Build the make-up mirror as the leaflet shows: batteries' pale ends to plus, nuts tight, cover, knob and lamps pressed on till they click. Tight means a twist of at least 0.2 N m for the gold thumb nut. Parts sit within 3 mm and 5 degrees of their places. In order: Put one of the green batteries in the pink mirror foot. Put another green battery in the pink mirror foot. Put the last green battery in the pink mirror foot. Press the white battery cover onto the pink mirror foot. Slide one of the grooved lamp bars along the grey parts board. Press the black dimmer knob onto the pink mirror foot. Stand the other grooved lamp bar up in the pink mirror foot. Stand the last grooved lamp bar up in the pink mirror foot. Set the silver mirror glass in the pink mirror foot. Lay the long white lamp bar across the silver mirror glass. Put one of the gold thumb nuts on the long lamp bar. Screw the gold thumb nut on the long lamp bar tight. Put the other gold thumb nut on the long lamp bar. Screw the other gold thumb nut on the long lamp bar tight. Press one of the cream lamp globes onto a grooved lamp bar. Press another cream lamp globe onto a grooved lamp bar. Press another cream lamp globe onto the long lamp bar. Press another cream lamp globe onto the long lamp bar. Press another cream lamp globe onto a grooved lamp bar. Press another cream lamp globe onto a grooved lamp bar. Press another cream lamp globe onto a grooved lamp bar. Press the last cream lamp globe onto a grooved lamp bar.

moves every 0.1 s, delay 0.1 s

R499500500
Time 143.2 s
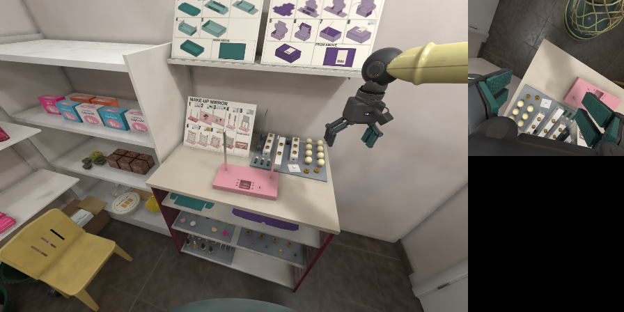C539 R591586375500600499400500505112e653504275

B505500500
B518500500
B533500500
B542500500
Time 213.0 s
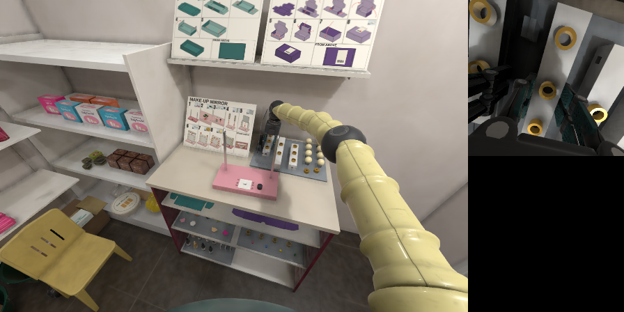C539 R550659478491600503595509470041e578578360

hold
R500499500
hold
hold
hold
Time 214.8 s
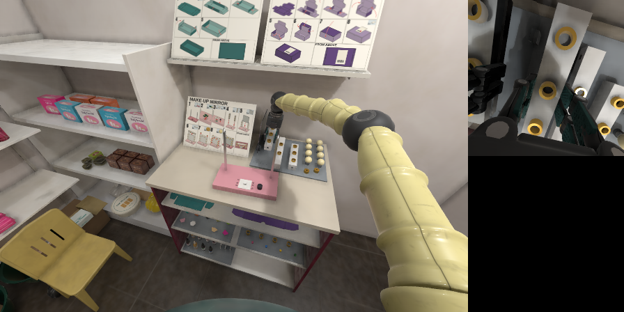C539 R551643475495599511595508471041e587564357

R504465480516500494500
R503464478517500494500
R503463477517499494500
R503464476517499494500
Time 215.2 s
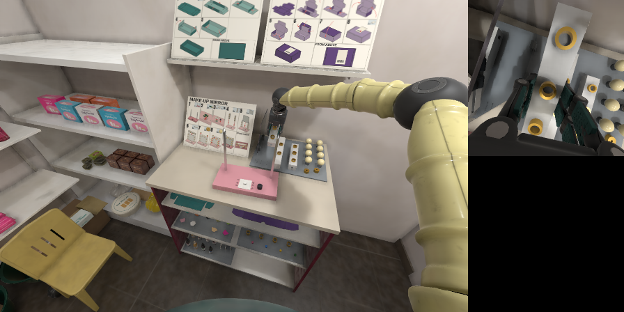C539 R553628466504593536596506472041e604541347

R501464476517500494500
R499464475517500494500
R499463473517500494500
R499463472517501494500
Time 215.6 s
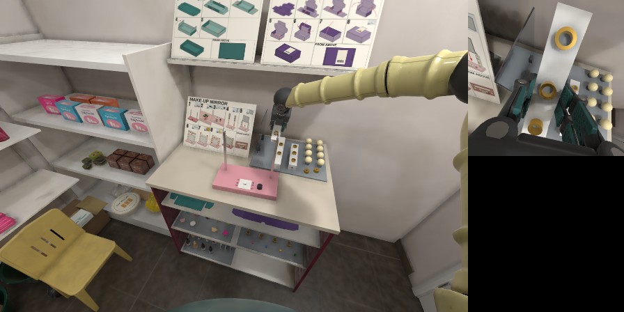C539 R554613455512580559597505474041e612521334

R498463471517501494500
R496464471517501494500
R494463469518500494500
R493463468518500495500
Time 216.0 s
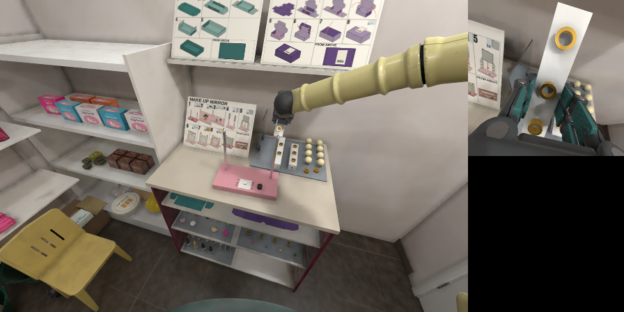C539 R553597442518560578597503475041e615507323

R492463466518501495500
R491464465518501495500
R489467464518500494500
R488472464518501494500
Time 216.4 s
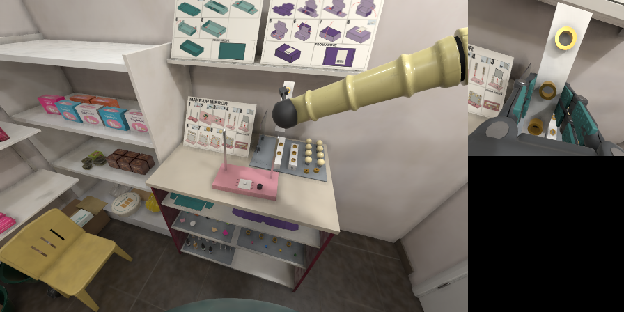C539 R549581427522536591597503476041e620500314

R488481463518501494500e490491499
R487492463518501494500
R487500468515501494500
R490504476511501495500
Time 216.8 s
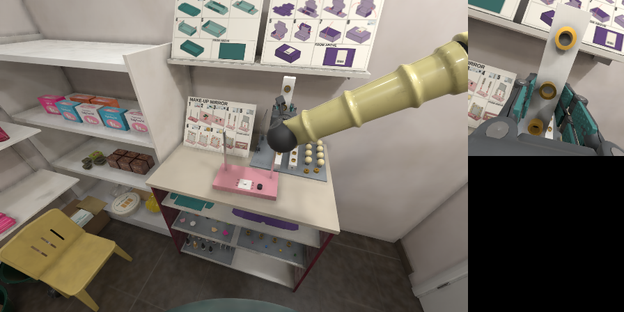C539 R544575410523509597597501476041e618497312

R495504487506500497500
R499502496
hold
R500500500500501500500
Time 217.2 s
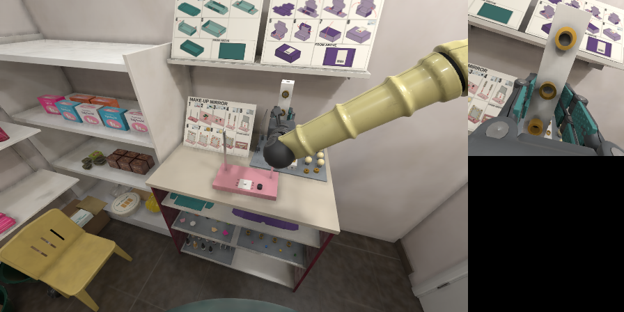C539 R542576405523501597597500477041e614497316

hold
hold
R500500500500498500500
R500500501500496500500
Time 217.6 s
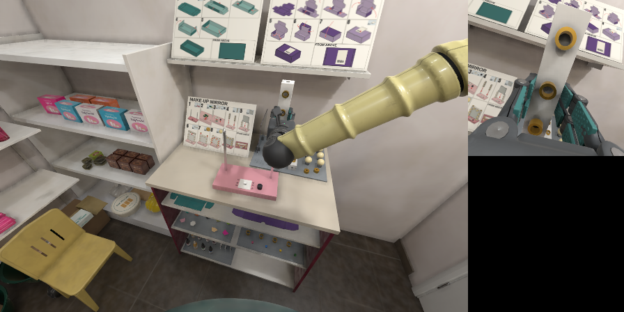C539 R542576405524501597597500476041e614497316

R501500501500495500500
R501500500500495500500
R500499500
R500500500500499500500
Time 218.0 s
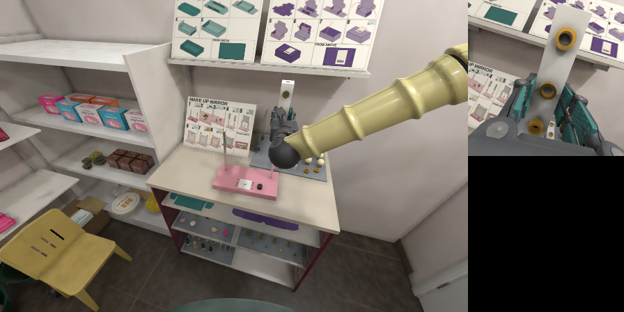C539 R543576405517501599599500483041e617498314

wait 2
R500499500
hold
R499501500
R499507500
